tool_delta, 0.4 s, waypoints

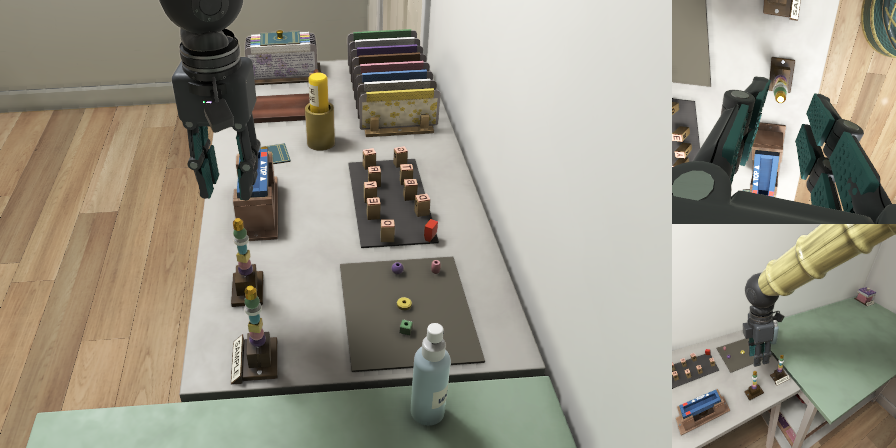R -145 482 691, -1 100 0, -100 -1 10, 36. Base. Camera 691, -2 63 78, 100 2 0

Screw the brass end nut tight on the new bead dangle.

done
